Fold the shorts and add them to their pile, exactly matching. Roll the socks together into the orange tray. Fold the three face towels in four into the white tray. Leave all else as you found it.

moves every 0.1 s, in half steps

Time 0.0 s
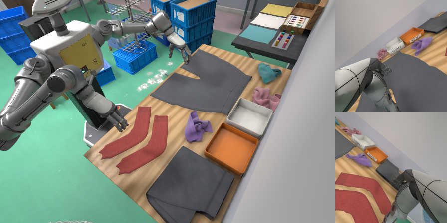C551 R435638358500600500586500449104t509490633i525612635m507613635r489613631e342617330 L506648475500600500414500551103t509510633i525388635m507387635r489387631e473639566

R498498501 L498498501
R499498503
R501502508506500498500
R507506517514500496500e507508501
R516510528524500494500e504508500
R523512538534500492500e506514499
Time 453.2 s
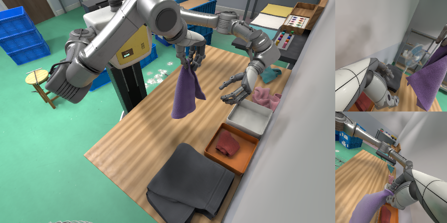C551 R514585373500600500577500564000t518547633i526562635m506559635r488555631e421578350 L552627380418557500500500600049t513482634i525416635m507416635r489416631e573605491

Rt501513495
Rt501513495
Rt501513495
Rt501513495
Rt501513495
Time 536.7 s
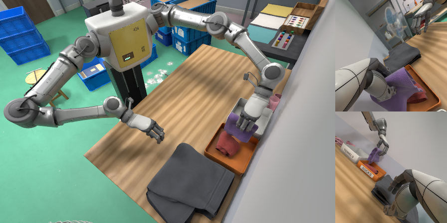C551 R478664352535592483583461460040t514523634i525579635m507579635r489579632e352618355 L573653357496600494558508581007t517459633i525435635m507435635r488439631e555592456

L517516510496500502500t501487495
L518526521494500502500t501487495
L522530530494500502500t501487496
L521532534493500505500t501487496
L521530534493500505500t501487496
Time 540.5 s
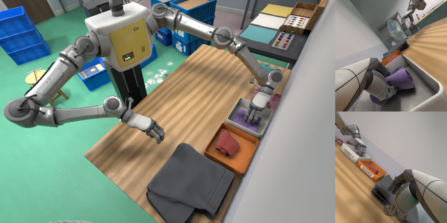C551 R478664352535592483583461460040t514523634i525579635m507579635r489579632e352618355 L597686389480594472554534577007t517458634i525435636m506435636r488440632e568621481

Lt501485494m500506497
L497496503t501485494
Lt501485495
L498498505t501485495
L501500508t501485495
L503500512t501485495
L504502514t501485495
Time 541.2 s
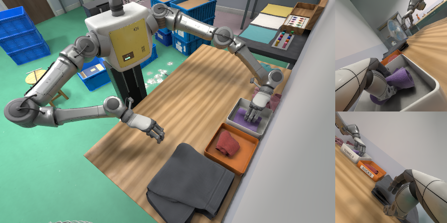C551 R478664352535592483583461460040t514523634i525579635m507579635r489579632e352618355 L598686390480594472554534577007t517458634i525435636m506435636r488440632e568621481

L505502515t501485495
L504500514t501485495
L502498510t501487496i499510497m500505498r500501500
Lt500496498i499505498m500502499r500497500
Lt499505500i500500499m500499499r500494500
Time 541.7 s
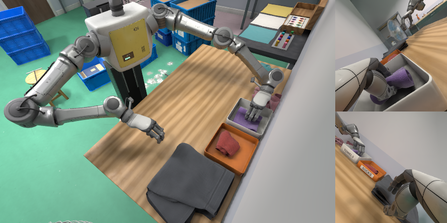C551 R478664352535592483583461460040t514523634i525579635m507579635r489579632e352618355 L599686391480594472554534577008t517460634i525435636m507435636r488438632e568622482

Lt499507501i500498500m500499500r500494499
Lt499506501i500498500m500499500
Lm500499500
Lt500502500
hold
Lt500499500
Lr500499500
L494498502t500500499i500498500m500498500r500498500
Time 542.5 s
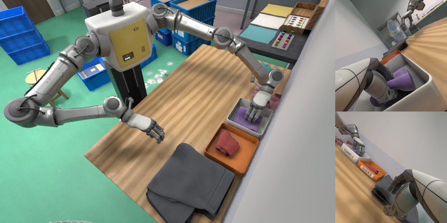C551 R478664352535592483583461460040t514523634i525579635m507579635r489579632e352618355 L599686391480594472554534577017t516467635i525433635m507433635r488433631e568622482

L494496501t500499499i500501500m500501500r501500500
L493494499t500503500i500497500m500497500r500497500
L493494499t500501500i500499500m500499500r500499500
L493496499t499504500i500496500m500496500r500496500
L493496499t500501500i500498500m500499500r500498500
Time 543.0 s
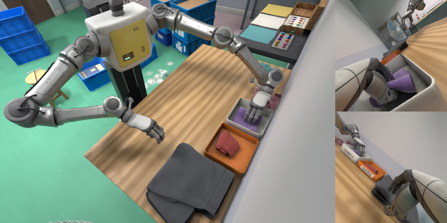C551 R478664352535592483583461460040t514523634i525579635m507579635r489579632e352618355 L598686391480594472554534577021t515468634i525431635m507431635r488430631e569621482

L496492500t500503500i500497500m500497500r500497500
L497486503t500501500i500499500m500499500r500499500
L498480505502500499500t500503500i500497500m500496500r500497500
L499478507503500497500t500501500i500499500m500499500r500499500
L499476507503500497500t500503500i500497500m500497500r500497500
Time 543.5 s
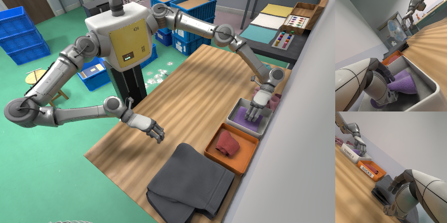C551 R478664352535592483583461460040t514523634i525579635m507579635r489579632e352618355 L598683390481594473554533577029t515472634i525427635m507426635r488426631e570618483

L501472508504500498500t500501500i500499500m499500500r500500501
L501468508504500498500t499503500i500497500m500497500r500497500
L498466510503500497500t500499500i500500499m500499500r500499500e508466503
L493462509505498496500t500503500i500497500m500497500r500497500
L491458510505496496500t500501500i500499500m501500500r500499500
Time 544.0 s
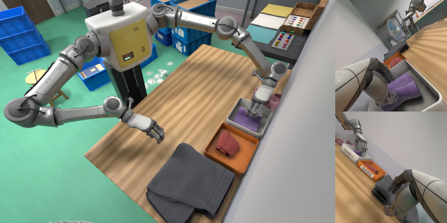C551 R478664352535592483583461460040t514523634i525579635m507579635r489579632e352618355 L598675392484596476555529578033t515474634i525424635m506424635r488423631e572608486

L492456512505496496500t499503500i500497501m500497500r500497500
L491456515506496498500t500501500i500500501m500499500r501500500
L489456520506494498500t500502500i500498500m500498500r500498500
L487456525506492498500t500499500i500501500m500501500r500501500
L485454531506488498500t500502500i500498500m500498500r500498500
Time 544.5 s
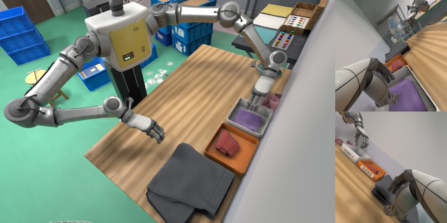C551 R478664352535592483583461460040t514523634i525579635m507579635r489579632e352618355 L597666395488597480552524582038t514477634i525422636m507422635r489421631e575595495

L481454537506484498500t500500499i500500499m500501500r500501500
L481456541506480498500t500502500i500498500m500498500r500498500
L481458541504480498500t500501500i500499500m499500500r500499500
L483464536504484498500t500502500i500498500m500498500r500498500
L487472530502486499500
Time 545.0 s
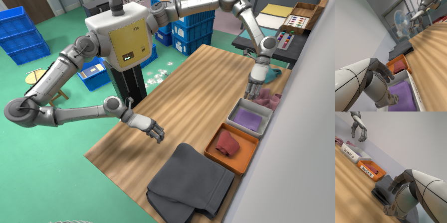C551 R478664352535592483583461460040t514523634i525579635m507579635r489579632e352618355 L592654406494598483538518591041t514478634i525420636m506421635r489420631e575580510

L491480519t500501500r500499500
L495490509502496499500
L497498503
hold
hold
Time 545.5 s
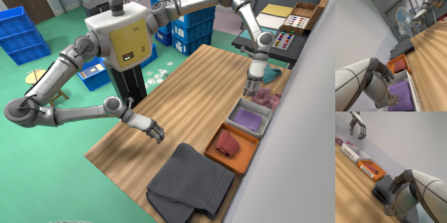C551 R478664352535592483583461460040t514523634i525579635m507579635r489579632e352618355 L591652408495599484534517593043t514479634i525419635m507420635r489419631e575577514

hold
hold
L500496500
hold
L500498500
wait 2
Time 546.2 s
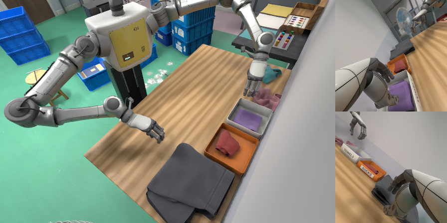C551 R478664352535592483583461460040t514523634i525579635m507579635r489579632e352618355 L591652408495598484534517592043t514479634i525419635m507420635r489419631e575577513

L495510489502506499500r500501500
L493524475504512498500t500495500i500502500m500502500r500502500
L491536460507516497500t500499500i500501500
L490542452509516496500t500498500i500501500m500501500r500502500
L489548448508518494500t500493499i500504499m500503499
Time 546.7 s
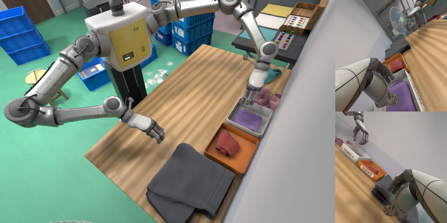C551 R478664352535592483583461460040t514523634i525579635m507579635r489579632e352618355 L590660399495599490545512589039t514477634i525421635m507421635r489421631e574582501

L488550453508518494500t500498500i500503500m500502500r500502500
L489548459508516494500t500498500i500501500
L492546466507514495500t500502501
L494546476505510496500i500500501
L495544483
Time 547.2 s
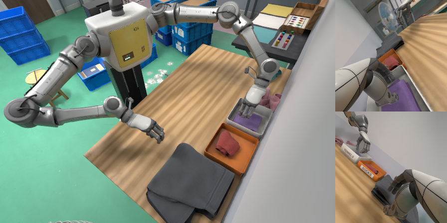C551 R478664352535592483583461460040t514523634i525579635m507579635r489579632e352618355 L588673390498600496556504583035t514475634i525423636m507423635r489423631e571592484

L497542488501504497500i500501500
L498540490501504497500
L499536492
L498532494
L498524501
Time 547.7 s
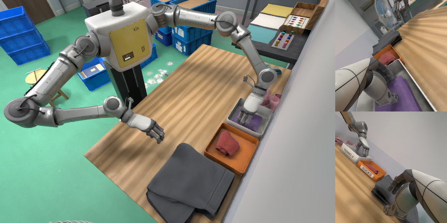C551 R478664352535592483583461460040t514523634i525579635m507579635r489579632e352618355 L588684387498600497557503582035t514475634i525424635m507423635r489423631e569601478

L499518503e495516485
L499512503
L499512503
L499510503
L499508503
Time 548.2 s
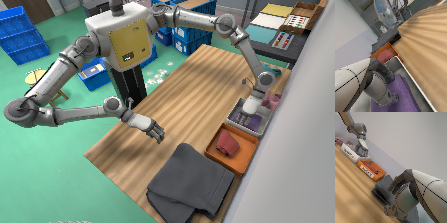C551 R478664352535592483583461460040t514523634i525579635m507579635r489579632e352618355 L588687387499600497557503582035t514475634i525424635m507423635r489423631e569603477

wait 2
Lt500501499i500499500
hold
Lt500499500i500501500m500502500r500502500
L500500504t500496500i500502500m500501500r500505500
L501502506t501489498i500505499m500502499r500505500
L501502508t501483496i499509498m500504499r500504500
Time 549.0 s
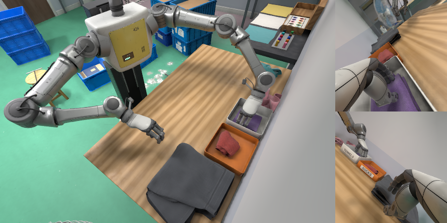C551 R478664352535592483583461460040t514523634i525579635m507579635r489579632e352618355 L588687387499600497557503582030t515471634i525426635m507425635r489427631e569604477

L501500508t501485496m500505499r500503500
L501500508t500490498i499506499
L503500507t500493498i500505499m500504499r500503500
L503500507t499495499i500505499m500504499r500503500
L503500507498500501500t499495499i500505499r500504500
